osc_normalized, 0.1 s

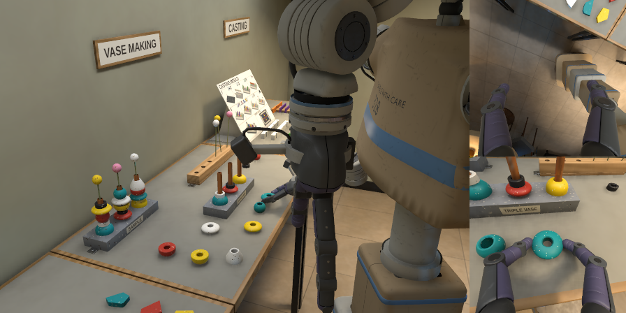R 266 -442 13, 68 -45 -58, -55 -84 0, 48, tips 0 -33 146, 0 32 146. L 323 368 371, 0 0 -100, 0 -100 0, 126, tips 0 75 146, 0 -74 147. Base. Camera 418 744 640, -3 -93 -38, -100 3 -1

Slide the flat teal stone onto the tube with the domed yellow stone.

[0.000, 0.000, 0.020, 0.000, 0.000, 0.000, 0.48, 0.000, 0.000, 0.000, 0.000, 0.000, 0.000, 0.000, 0.000, 0.000, 0.000, 0.000, 0.000, -1.00, 0.000, 0.000, 0.000, 0.000, 0.000, 0.000, 0.000, 0.000, 0.000]
